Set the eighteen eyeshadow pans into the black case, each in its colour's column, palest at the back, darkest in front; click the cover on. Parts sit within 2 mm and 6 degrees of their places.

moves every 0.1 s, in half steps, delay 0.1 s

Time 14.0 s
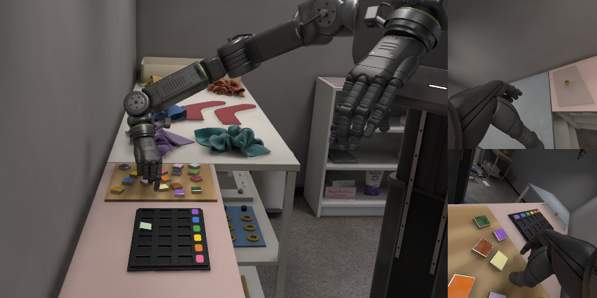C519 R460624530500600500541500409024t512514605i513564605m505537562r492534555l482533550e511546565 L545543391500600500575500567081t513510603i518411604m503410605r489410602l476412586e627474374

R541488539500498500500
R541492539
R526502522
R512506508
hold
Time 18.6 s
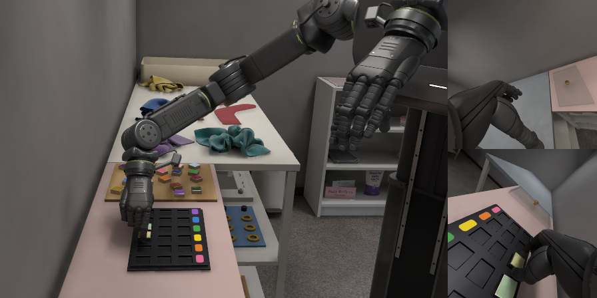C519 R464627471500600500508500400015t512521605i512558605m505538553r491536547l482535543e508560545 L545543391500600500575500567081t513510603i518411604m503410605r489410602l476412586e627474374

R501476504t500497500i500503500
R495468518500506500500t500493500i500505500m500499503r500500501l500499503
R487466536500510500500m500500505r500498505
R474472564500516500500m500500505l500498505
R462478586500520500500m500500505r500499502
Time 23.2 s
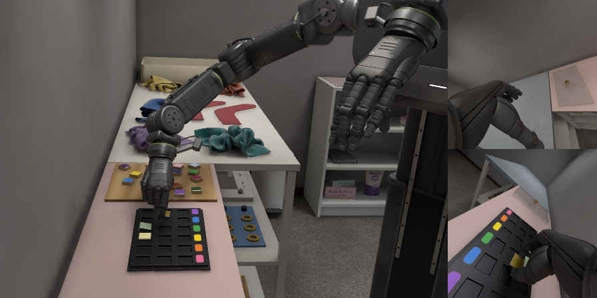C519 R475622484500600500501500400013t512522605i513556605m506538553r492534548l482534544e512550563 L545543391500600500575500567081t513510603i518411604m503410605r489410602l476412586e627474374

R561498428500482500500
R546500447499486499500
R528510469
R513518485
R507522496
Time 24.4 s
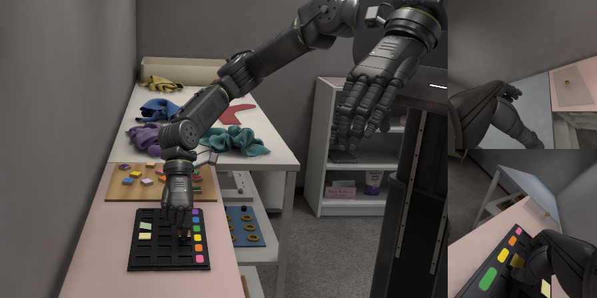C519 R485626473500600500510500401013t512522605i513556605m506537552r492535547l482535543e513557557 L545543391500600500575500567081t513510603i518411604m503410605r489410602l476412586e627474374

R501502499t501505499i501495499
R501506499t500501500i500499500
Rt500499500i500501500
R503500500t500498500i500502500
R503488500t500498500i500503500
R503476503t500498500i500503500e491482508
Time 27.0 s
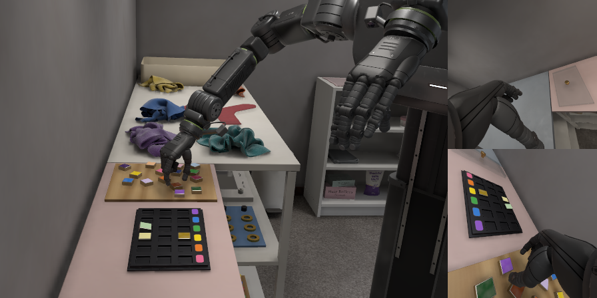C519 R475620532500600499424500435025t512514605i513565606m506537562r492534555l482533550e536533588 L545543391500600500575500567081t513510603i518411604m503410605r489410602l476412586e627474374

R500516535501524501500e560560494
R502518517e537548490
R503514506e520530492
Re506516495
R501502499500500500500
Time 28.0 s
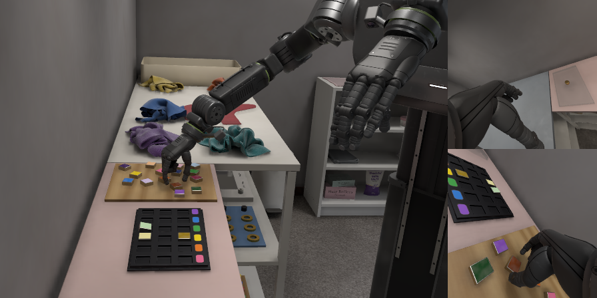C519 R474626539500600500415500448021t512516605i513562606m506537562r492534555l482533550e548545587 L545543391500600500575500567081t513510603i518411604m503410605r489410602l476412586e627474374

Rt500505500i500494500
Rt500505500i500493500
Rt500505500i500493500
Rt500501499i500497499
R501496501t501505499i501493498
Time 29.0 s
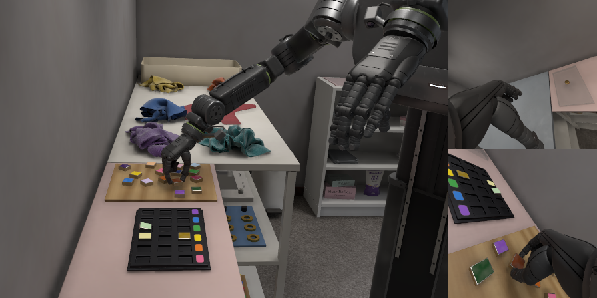C519 R474623538500600500417500445012t513521605i512555606m506537559r492534552l483533547e549546587 L545543391500600500575500567081t513510603i518411604m503410605r489410602l476412586e627474374

R514488414500462500500e468510489
R516492396500456500500m500500497r499500498l500500498e447504483
R520494382500452500500e433500480
R521496378500450500500t500509498i502490497r500500498l500500498
R521498375499450501500m500501498r500501498l500501498
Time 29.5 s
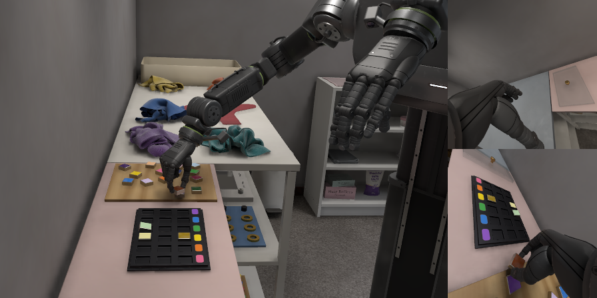C519 R477622517500600501437500422012t513521605i513555606m506537555r492534550l482533545e539548583 L545543391500600500575500567081t513510603i518411604m503410605r489410602l476412586e627474374

R523498376497450500500
R521498375497450500500
R520496376500450500500
R520496376500450500500r500501499l500501499
R521496375500450500500
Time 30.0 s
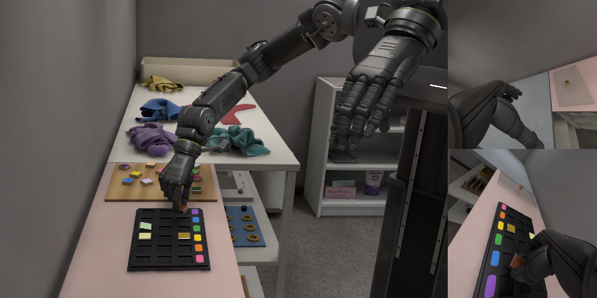C519 R481622491500600501468501405013t512521605i513555605m506538553r492535548l482534543e524552572 L545543391500600500575500567081t513510603i518411604m503410605r489410602l476412586e627474374

R521496375497450500500
R521496381497450500500
R518496392497454500500
R515498413500460500500
R512500435500466500500
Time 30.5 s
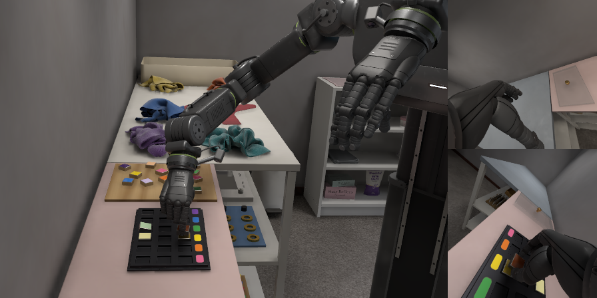C519 R485622468500600501501501400013t512521605i513555605m506538553r492536547l482535543e516563555 L545543391500600500575500567081t513510603i518411604m503410605r489410602l476412586e627474374

R509508462
R505516482
R503520494
R501516499
hold
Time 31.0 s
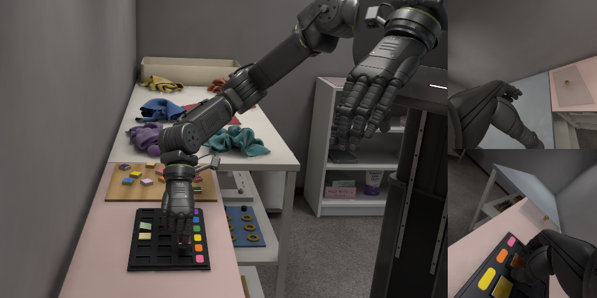C519 R486625463500600500510501401013t512521605i513555605m506538553r492536547l482535543e516566549 L545543391500600500575500567081t513510603i518411604m503410605r489410602l476412586e627474374

R503504500
hold
R501500501500498500500
R501498501
hold
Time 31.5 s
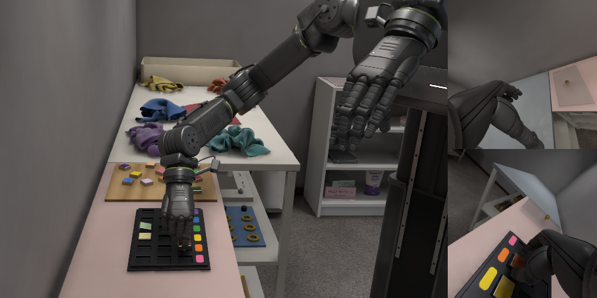C519 R486626463500600500511500401013t512521605i513555605m506538553r492536547l482535543e516566549 L545543391500600500575500567081t513510603i518411604m503410605r489410602l476412586e627474374

hold
R503502500500504500500t501505499i500495499
R503506500500508500500t499500500i500499500
Rt500499500i500501500
R503500500t500499500i500502500
R503488500t500498500i500502500
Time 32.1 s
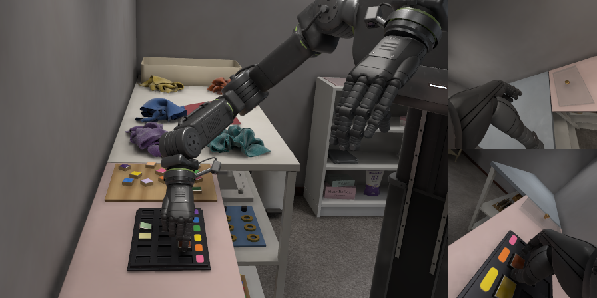C519 R486627463500600500508500400015t512519605i513556606m506538553r492536547l482535543e516566549 L545543391500600500575500567081t513510603i518411604m503410605r489410602l476412586e627474374

R501476501499502501500t500497500i500503500
R501468510499510501500t500494500i500507500m500499503r500500501l500500502
R499466523500522500500m500499506r500499505l500499503
R497472538500532500500t501497500m500499506l500498505e516484542
R496480552500540500500m499500505r500499503l500499503
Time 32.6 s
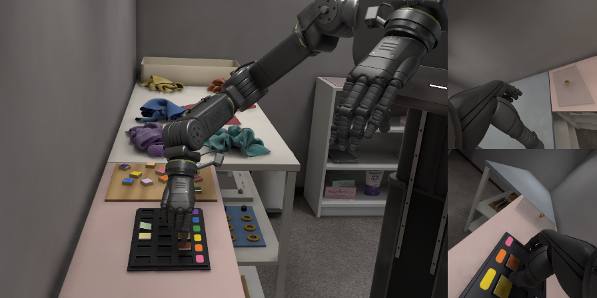C519 R485622466500600500498500400024t512514605i513564606m506537558r492535551l482533546e517564554 L545543391500600500575500566081t513510603i518411604m503410605r489410602l476412586e627474374

R494488565500544500500m499500504r500500502l500500503
R494492570500546500500r500500502
R492494575500548500500
R494496576500550500500t500501500r500500502l501500501
R492498577500550500500
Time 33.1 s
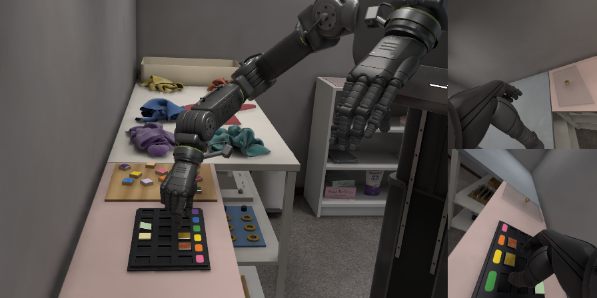C519 R483620480500600500465500406025t513513605i513565606m505536562r492534554l482533549e524559567 L545543391500600500575500567081t513510603i518411604m503410605r489410602l476412586e627474374

R492498577500550500500
R492500577501550501500l500500501
R492500577501550501500e571514530
R492500577501550501500
R492500577501550501500
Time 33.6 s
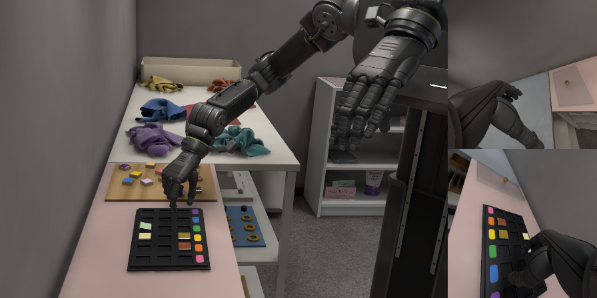C519 R481620496500600499435499424024t513514605i513565606m505536562r492534555l482533550e536559575 L545543391500600500575500567081t513510603i518411604m503410605r489410602l476412586e627474374

R492500577501550501500
R493502579503550500500
R492502577501550499500
R492502577501550499500
R492502577501550501500
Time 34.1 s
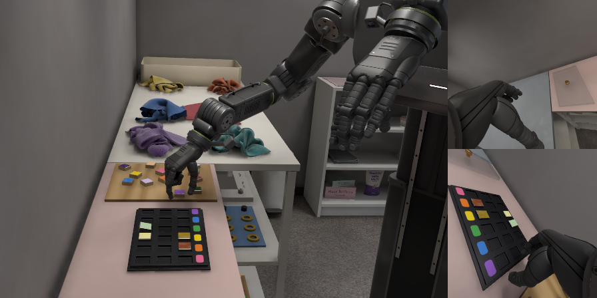C519 R479620512500600499412500452024t513514605i513565606m505536562r492534555l482533550e551563577 L545543391500600500575500567081t513510603i518411604m503410605r489410602l476412586e627474374

R494502576501550501500
R495504572503550500500
R495506566501546499500
R496510552501540499500
R498514540500534500500
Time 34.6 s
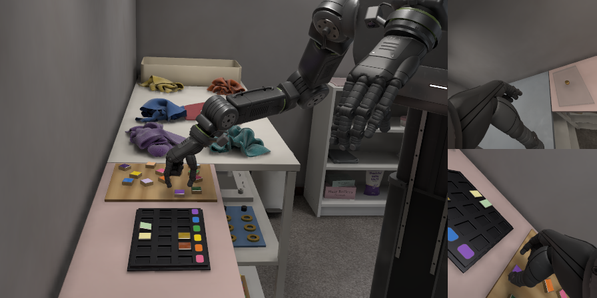C519 R477621526500600500401500483024t513514605i513565606m505536562r492534555l482533550e561567574 L545543391500600500575500567081t513510603i518411604m503410605r489410602l476412586e627474374

R499518523501522501500
R501518510501512501500
hold
R503506500
hold
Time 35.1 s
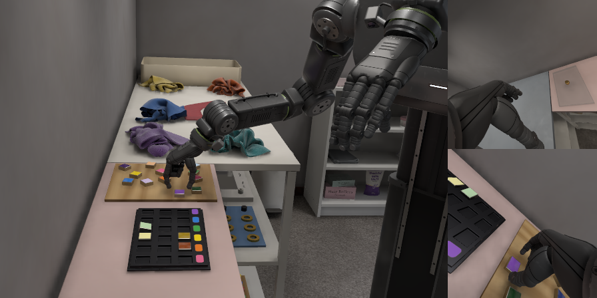C519 R477624529500600500400500493024t513514605i513565606m505536562r492534555l482533550e563570571 L545543391500600500575500567081t513510603i518411604m503410605r489410602l476412586e627474374

hold
hold
R503512500t500505500i500494500
R503524500
R503524500t500506500i500494500
Rt500505500i500493500
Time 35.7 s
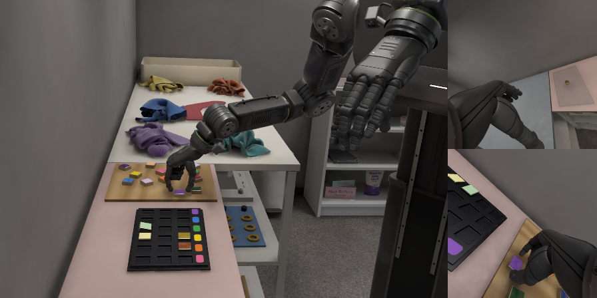C519 R477627529500600500400500493017t513519605i513559606m505536562r492534555l482533550e564571570 L545543391500600500575500567081t513510603i518411604m503410605r489410602l476412586e627474374

R501504501t500505500i500493500
R501500501500502500500t500503500
Rt500505498i501494498
R501496501t500510497i501490496m500500498r500500498l500500498
R501484501m500500497
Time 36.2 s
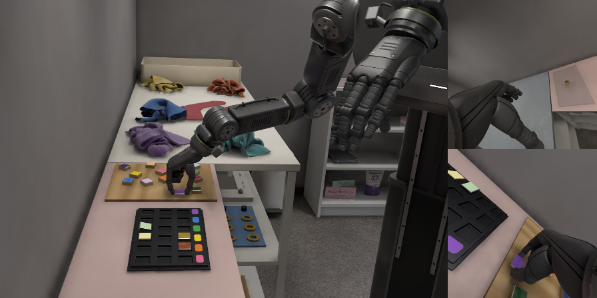C519 R477627529500600500400500494013t513521604i513555605m505537562r492534555l482533550e564571570 L545543391500600500575500567081t513510603i518411604m503410605r489410602l476412586e627474374

R501472499500498500500t501511498r500500498l501500498
R502470496500490500500t501510498m500500497r500500498l501500498
R502476493500480500500r500500498
R499484487500470500500i502490498m500500497r500500498l500500498
R497490481500464500500
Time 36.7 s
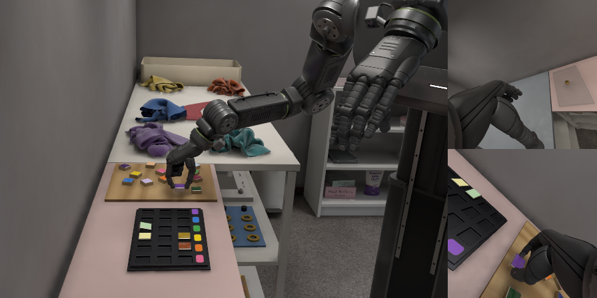C519 R477623528500600500401500488012t513521605i513555605m505537558r492534552l483533547e563569572 L545543391500600500575500567081t513510603i518411604m503410605r489410602l476412586e627474374

R497494479500458500500m500500497r500500498l500500498
R497496476500456500500
R496496474499454501500m500500498r500500498l500500498
R496498474500454500500
R494498473500454500500m500501499r499501498l500501499e431440528
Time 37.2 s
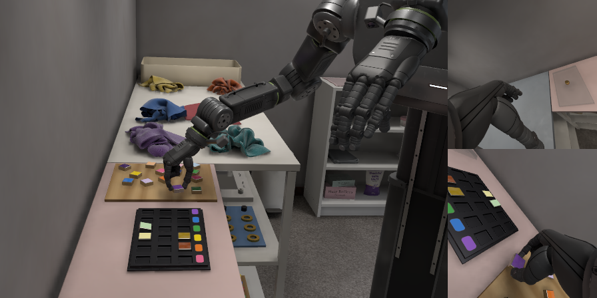C519 R476622523500600501409500459012t513521605i513555606m505537554r492534549l482533544e555561578 L545543391500600500575500567081t513510603i518411604m503410605r489410602l476412586e627474374

R494498473499454499500e424436523
R497498473499452499500
R497498473499452499500
R497498473500452500500
R496498471500454500500
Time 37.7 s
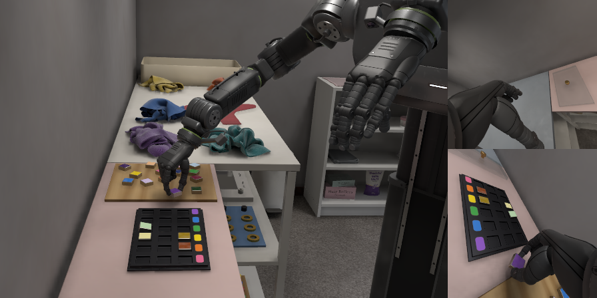C519 R475622517500600500428500430013t513521605i513555606m505538553r491535548l482534543e540549583 L545543391500600500575500567081t513510603i518411604m503410605r489410602l476412586e627474374

R496498471499454501500
R496498471497454500500
R496498474500454500500
R491496478501454501500
R492496480501454501500
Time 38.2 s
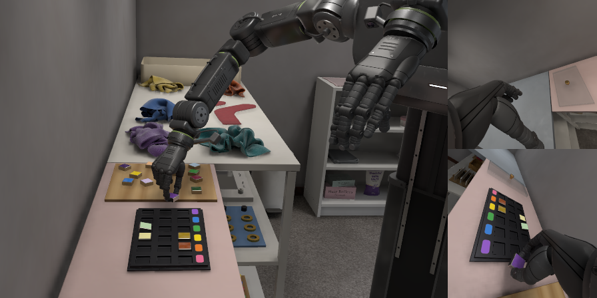C519 R473623511500600500458500409013t513521605i513555606m505538553r491535548l482534543e517531577 L545543391500600500575500567081t513510603i518411604m503410605r489410602l476412586e627474374

R496496474500454500500
R499496472499452499500
R499496469499452499500
R497496470497454500500
R497498473497458500500
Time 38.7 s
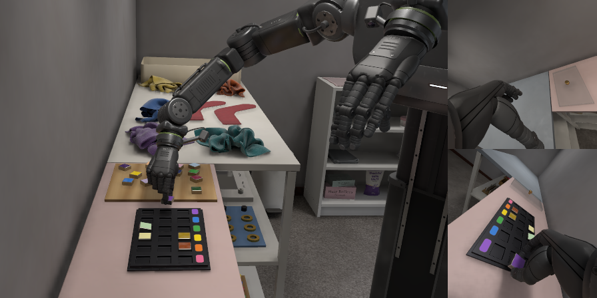C519 R472622506500600501487501401013t513521605i513555606m505538553r491535548l482534543e518540575 L545543391500600500575500567081t513510603i518411604m503410605r489410602l476412586e627474374

R498498480499462501500
R501500486500468500500
R502508493
R502518496500490500500
R501520499
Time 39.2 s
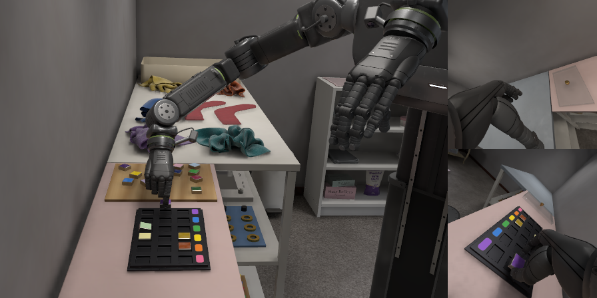C519 R471623503500600500510500400013t513521605i513555606m505538553r491535548l482534543e517547570 L545543391500600500575500567081t513510603i518411604m503410605r489410602l476412586e627474374

R503516500
Rt502510498m500500499r500501499l500501499
hold
hold
hold
